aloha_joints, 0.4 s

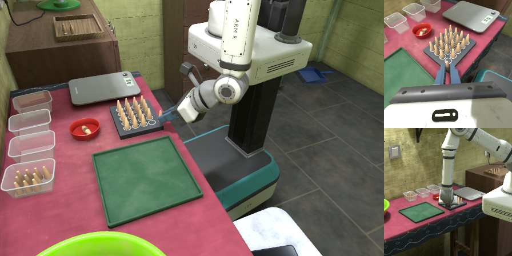R joints -51 52 124 -71 52 -5, 415 172 49, 45 -63 -63, -82 -58 0, 11. Torso joints 486. Base. Camera 715 721 506, -46 -64 -62, -83 56 4
[-0.889, 0.901, 2.162, -1.240, 0.916, -0.095, 0.10, 0.486, 0.000, 0.000, 0.000]

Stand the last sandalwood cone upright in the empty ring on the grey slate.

[-0.870, 0.907, 2.163, -1.263, 0.911, -0.088, 0.08, 0.486, 0.000, 0.000, 0.000]
